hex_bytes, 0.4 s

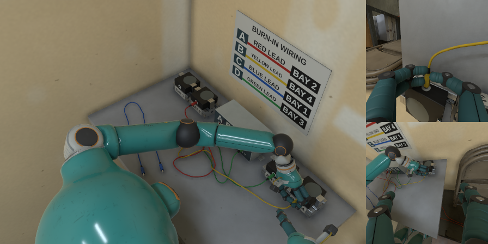R 295 847 405, 29 68 68, 75 28 -60, 126, tips 0 -75 146, 12 74 147, -12 74 147. L 372 1098 631, 29 88 -38, -55 48 69, 4, tips 0 13 129, 12 -6 130, -12 -10 130. Base. Camera 1148, 0 74 67, 100 0 0

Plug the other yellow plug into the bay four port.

80080080080080080000080080080080080080080080080078D81B7EC800800800FFF800800800800800800800800800800800800
